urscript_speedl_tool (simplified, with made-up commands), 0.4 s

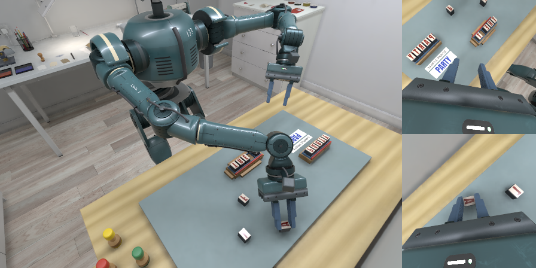R 188 550 235, 8 78 -62, -99 0 -12, 26. L 244 434 615, -22 82 -53, -93 0 37, 45. Base. Camera 1406, -4 69 73, 100 6 0

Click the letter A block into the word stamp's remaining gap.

right: speedl(in_tool([-0.011, -0.001, -0.130, 0.59, -0.02, -0.75]), a=5)
right: rq_move(255)
left: speedl(in_tool([0.000, 0.000, 0.000, 0.00, 0.00, 0.00]), a=5)
left: rq_move(150)
set_base([0.000, 0.000, 0.000])
